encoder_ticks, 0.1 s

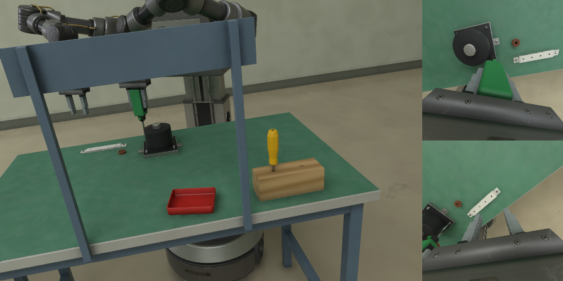R joints 116 49 -117 128 -74 9 -14, 423 -323 173, 0 0 -100, 0 -100 0, 48. L joints 118 -18 -107 105 -59 19 38, 351 -98 177, 0 0 -100, 6 -100 0, 42. Torso joints 772. Base. Camera 1487 617 575, -85 -33 -41, -31 94 -10
3373,2603,713,3501,1203,2156,1892,48,3388,1846,832,3245,1381,2266,2478,42,772,0,0,2048

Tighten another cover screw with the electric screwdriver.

3373,2603,713,3498,1203,2157,1889,48,3380,1847,826,3246,1386,2257,2476,30,771,0,0,2048
